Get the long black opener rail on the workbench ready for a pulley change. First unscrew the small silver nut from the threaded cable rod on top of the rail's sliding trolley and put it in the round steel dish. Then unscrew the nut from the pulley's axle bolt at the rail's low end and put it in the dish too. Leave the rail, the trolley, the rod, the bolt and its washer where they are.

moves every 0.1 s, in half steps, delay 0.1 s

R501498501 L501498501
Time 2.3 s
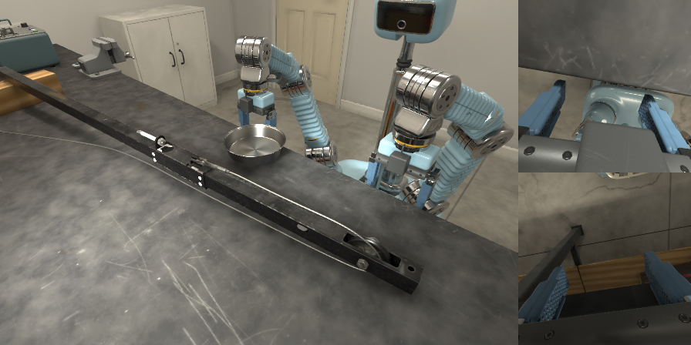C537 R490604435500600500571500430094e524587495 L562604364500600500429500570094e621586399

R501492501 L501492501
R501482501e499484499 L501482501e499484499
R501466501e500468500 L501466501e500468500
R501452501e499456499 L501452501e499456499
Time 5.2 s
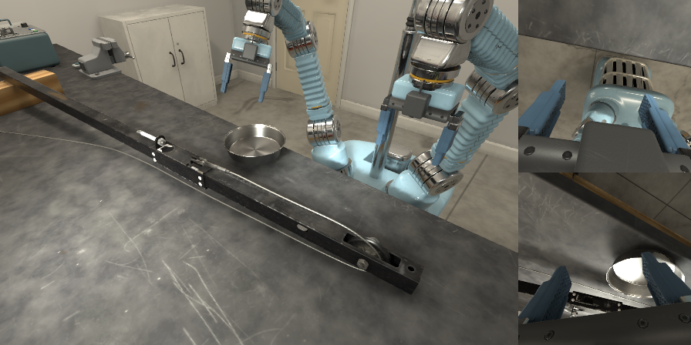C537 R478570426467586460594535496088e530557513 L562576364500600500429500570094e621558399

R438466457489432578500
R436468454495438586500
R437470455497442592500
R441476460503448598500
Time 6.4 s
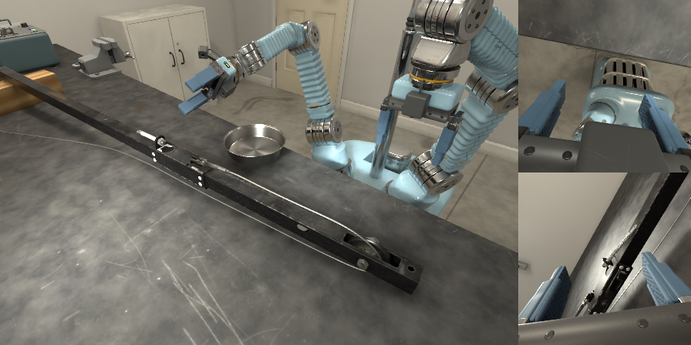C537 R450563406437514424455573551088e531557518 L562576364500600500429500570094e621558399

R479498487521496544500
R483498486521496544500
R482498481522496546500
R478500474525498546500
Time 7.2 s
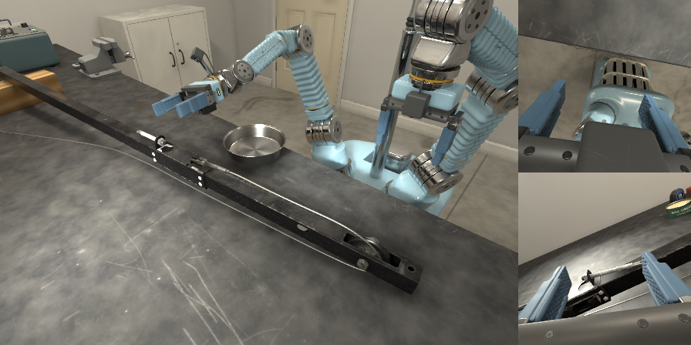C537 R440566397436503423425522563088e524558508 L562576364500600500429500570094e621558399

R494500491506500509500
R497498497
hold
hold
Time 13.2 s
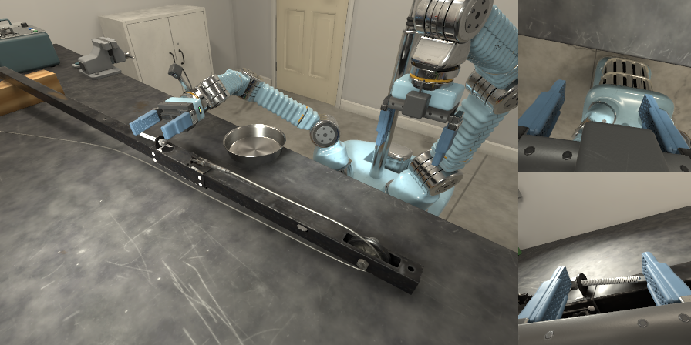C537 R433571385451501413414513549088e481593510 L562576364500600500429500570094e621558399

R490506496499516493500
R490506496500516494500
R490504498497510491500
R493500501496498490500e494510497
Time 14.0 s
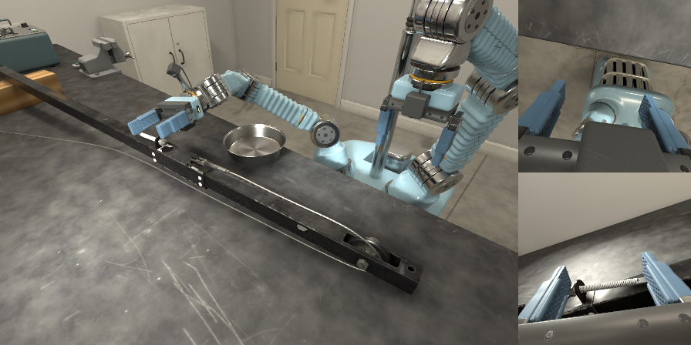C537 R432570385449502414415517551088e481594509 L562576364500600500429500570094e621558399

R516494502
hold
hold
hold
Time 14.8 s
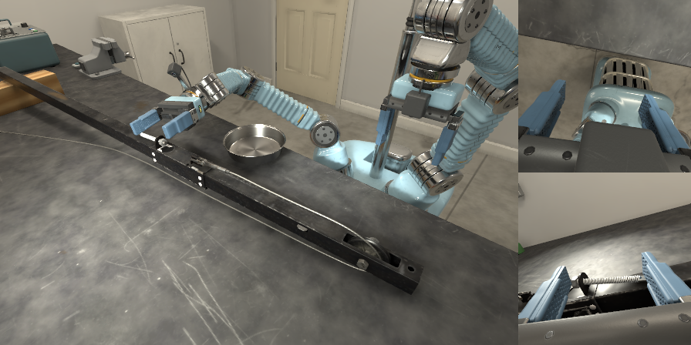C537 R433571385453501412413514547088e482592511 L562576364500600500429500570094e621558399

R493506496497516494500
R492504497497516491500
R490506496499516493500
R490506496500516494500
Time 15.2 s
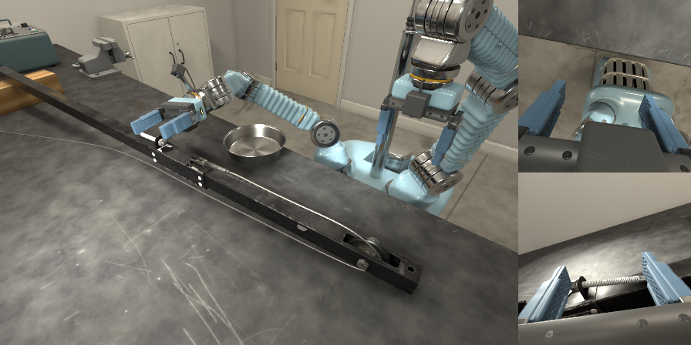C537 R433570385445501417418516555088e481594508 L562576364500600500429500570094e621558399

R490504498499508493500
R493500501496496490500
R497496506500482497500
R503494509506474506500e508492523
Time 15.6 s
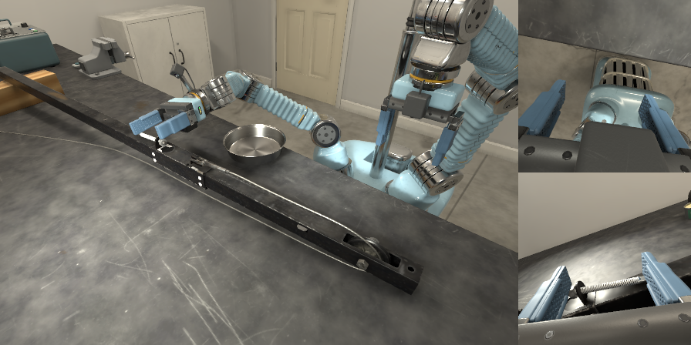C537 R432570384443501418420520556088e480594507 L562576364500600500429500570094e621558399

R511494509506478509500
R517494506503486506500
R514504500
R504512499500502500500
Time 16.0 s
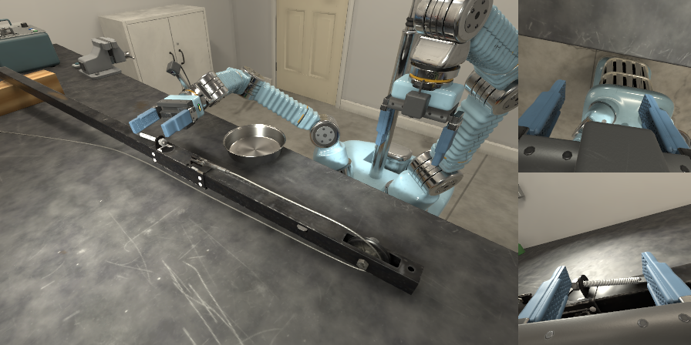C537 R434570385454502411412514546088e482592511 L562576364500600500429500570094e621558399

R499510496499510499500
R496506496500514497500
R493506496499516493500
R492504497497516491500
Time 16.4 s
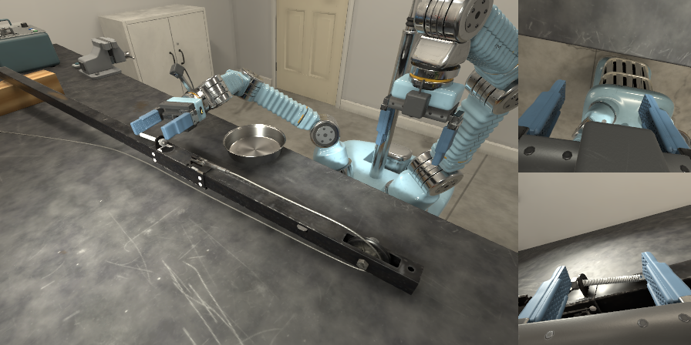C537 R433571385449501414415513551088e481593510 L562576364500600500429500570094e621558399

R490506496499516493500
R489506494499516496500
R490504498497508491500
R493500501496498490500
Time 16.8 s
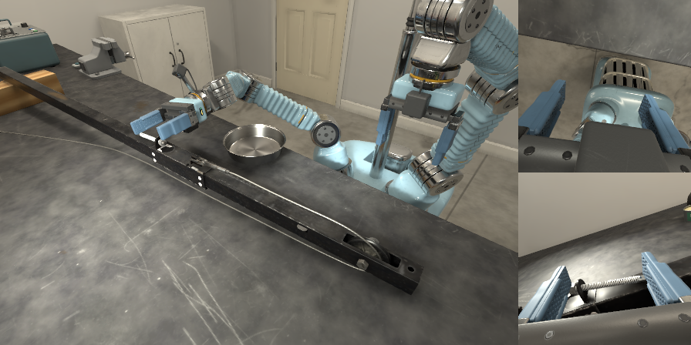C537 R432570384441500420421517559088e480594507 L562576364500600500429500570094e621558399

R497496506501484496500e500502514
R503494509506474506500
R511494509506476509500
R517492506504486507500
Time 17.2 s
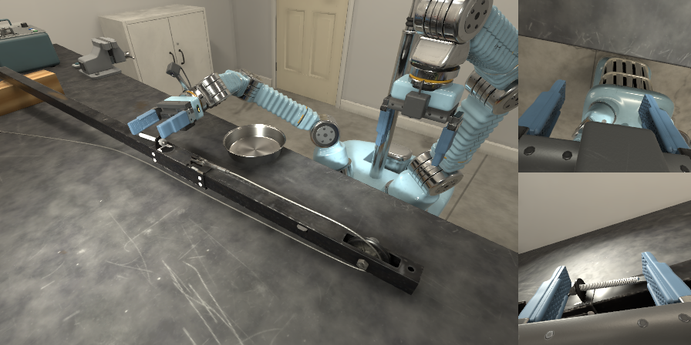C537 R432570385450502413414516549088e481594509 L562576364500600500429500570094e621558399

R516496502501494504500
hold
hold
R503496500
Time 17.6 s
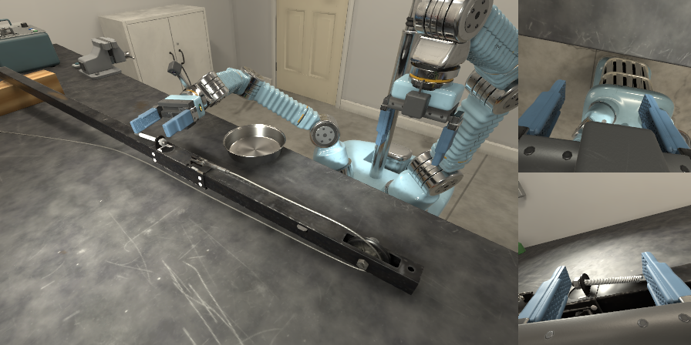C537 R434570385454501411412513546088e482592511 L562576364500600500429500570094e621558399

hold
R500500500
R497508497501498499500
R494512497500500497500
R496508496500506497500
R493506496499514496500
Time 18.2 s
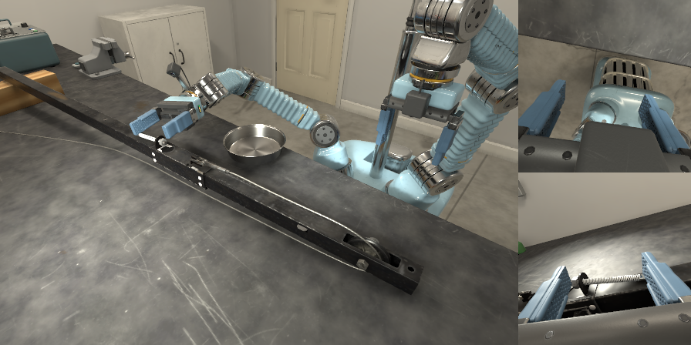C537 R433571385454501411412513546088e481593511 L562576364500600500429500570094e621558399

R490504496499516493500
R490504496497516491500
R490506496499516496500
R490506498499512496500
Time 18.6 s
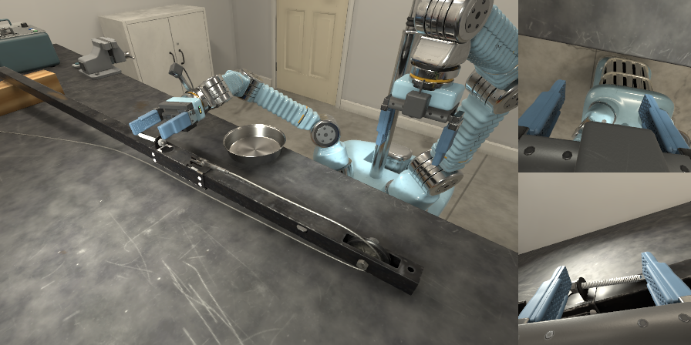C537 R432570384446501416417516554088e481594508 L562576364500600500429500570094e621558399

R492502500496504490500
R496498504497492491500
R501496507504478501500
R508494509507474510500e511488523
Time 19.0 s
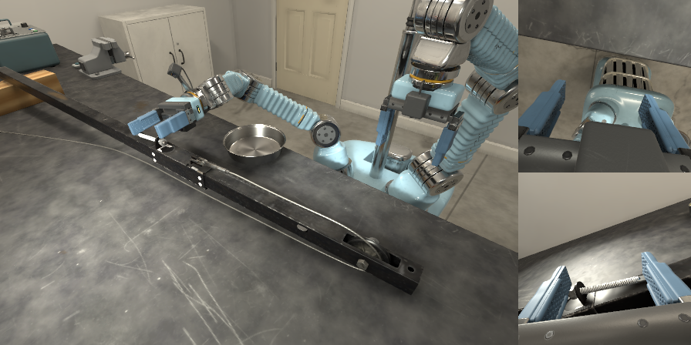C537 R431570384446502416417519553088e480594507 L562576364500600500429500570094e621558399

R514494506506478509500
R516500502501488504500
R507508499500498500500
R501512499499506499500
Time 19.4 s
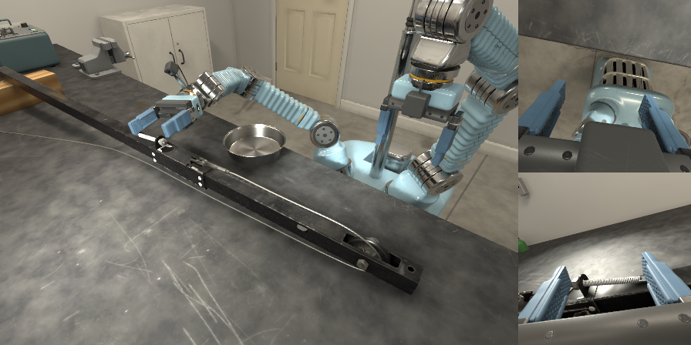C537 R433571385457502410411514543088e482592511 L562576364500600500429500570094e621558399

R497508497500510497500
R494506497499514496500
R492504497497516491500
R490506496497518491500
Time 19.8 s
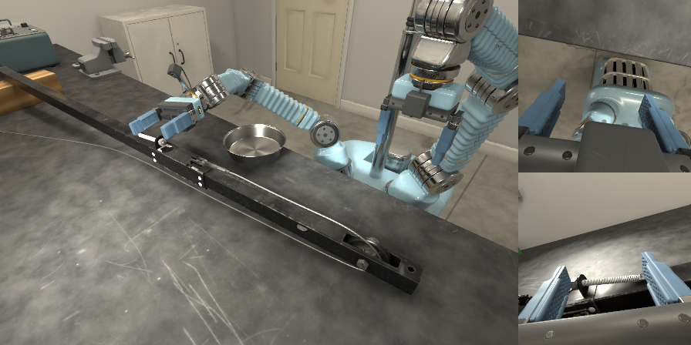C537 R433571384451501413414514549088e481593510 L562576364500600500429500570094e621558399

R490506496500518494500
R492506497500514494500
R492502500496504490500
R496500504497490491500
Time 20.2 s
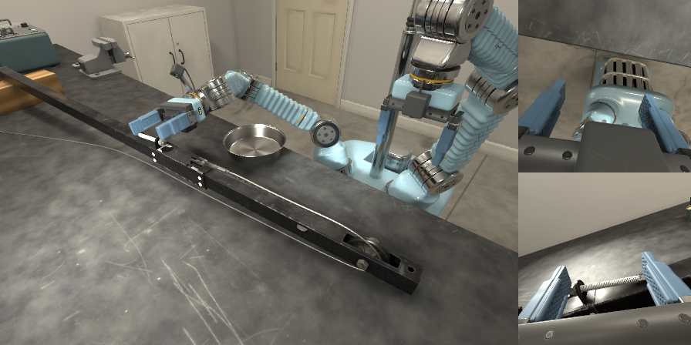C537 R432570384443501418419517557088e481593507 L562576364500600500429500570094e621558399

R501496507504478501500
R506494509508474509500
R513494507506478509500
R514498503
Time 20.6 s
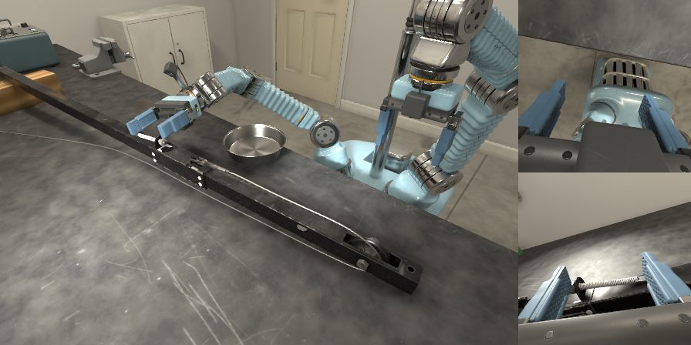C537 R432570385456502410411514544088e483590510 L562576364500600500429500570094e621558399

R508510500
R500512497499506499500
R497508497499512499500
R496506496499516496500
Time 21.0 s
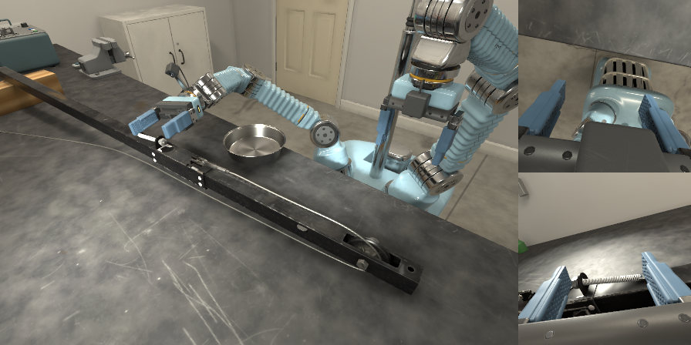C537 R433571385455501411412513545088e483591511 L562576364500600500429500570094e621558399

R493506496497516491500
R490506496497516491500
R489506494500518494500
R489506497500514494500
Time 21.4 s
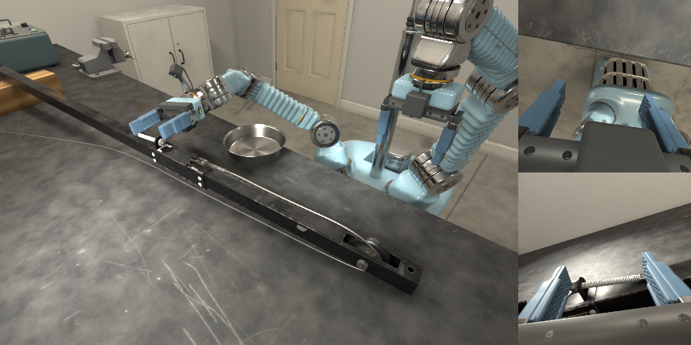C537 R432570384446500416417516553088e481592509 L562576364500600500429500570094e621558399

R492504500496504490500
R496500504497490491500
R501496507506478500500
R506494509507474507500
